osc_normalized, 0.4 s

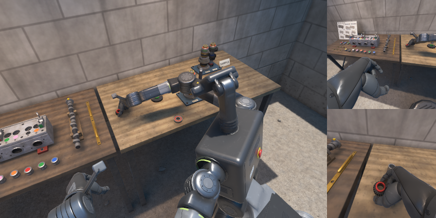R 750 -37 15, 36 35 -86, 69 -72 0, 31, tips 15 15 125, 15 77 126, 6 43 74, -10 40 66, -21 39 60. L 348 415 255, 0 -50 -87, -100 0 0, 26, tips 15 -18 125, 15 -75 125, 7 -43 74, -10 -40 66, -22 -39 59. Base. Camera -14 538 842, 44 -60 -67, -83 -55 -5

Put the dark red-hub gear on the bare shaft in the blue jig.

[0.000, 0.000, 0.000, 0.000, 0.000, 0.000, 0.80, 0.006, 0.030, -0.001, 0.004, -0.020, -0.002, 0.000, 0.000, 0.000, 0.000, 0.000, 0.000, 0.000, 0.000, 0.000, 0.000, 0.000, 0.000, 0.000, 0.000, 0.000, 0.46, 0.000, 0.000, 0.000, 0.000, 0.000, 0.000, 0.000, 0.000, 0.000, 0.000, 0.000, 0.000, 0.000, 0.000, 0.000, 0.000, 0.000, 0.000]
